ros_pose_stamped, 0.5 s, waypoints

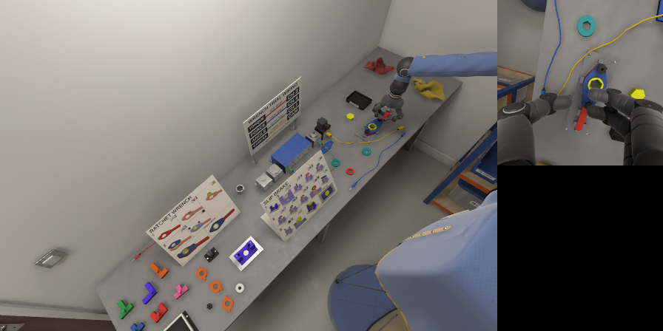R 764 -519 954, 0 0 -100, 89 45 0, 22, tips 0 -23 159, 15 22 160, -15 22 160. Base. Camera 139 513 2245, 51 -14 -85, -47 -87 -14
pose: {position: {x: 0.7635, y: -0.5187, z: 0.9537}, orientation: {x: 0.526, y: 0.850, z: 0.000, w: 0.003}}
gripper: {position: 0.0223}
thumb: {thumb_x: 0.0000, thumb_y: -0.0231, thumb_z: 0.1586}
index: {index_x: 0.0152, index_y: 0.0216, index_z: 0.1604}
middle: {middle_x: -0.0152, middle_y: 0.0217, middle_z: 0.1602}
base: {forward: 0.0000, left: 0.0000, turn_left: 0.000}

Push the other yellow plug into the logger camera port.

pose: {position: {x: 0.7337, y: -0.6207, z: 0.8964}, orientation: {x: 0.698, y: 0.716, z: -0.001, w: 0.001}}
gripper: {position: 0.0224}
thumb: {thumb_x: 0.0000, thumb_y: -0.0237, thumb_z: 0.1593}
index: {index_x: 0.0152, index_y: 0.0223, index_z: 0.1605}
middle: {middle_x: -0.0152, middle_y: 0.0221, middle_z: 0.1604}
